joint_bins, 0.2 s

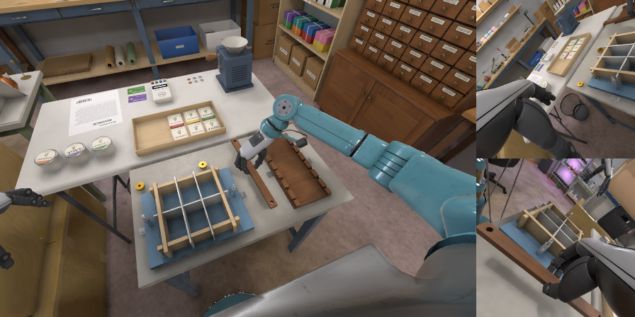R joints 45 39 -44 82 85 -76 -68, 476 -205 87, 0 0 -100, -1 100 0, 17, tips 15 30 125, 24 62 125, 6 63 125. L joints 12 34 12 132 47 -98 0, 413 313 218, 1 0 -100, -94 34 0, 96, tips 15 12 123, 21 -106 124, 4 -106 125. Torso joints 322. Base. Camera 133 -27 621, 58 -22 -79, -36 -93 0

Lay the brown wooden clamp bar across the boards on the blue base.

130 135 133 154 125 129 162 7 128 128 128 128 128 128 128 128 128 128 128 128 128 128 128 128 255 128 128 128 128 128 128 128 128 128 128 128 128 128
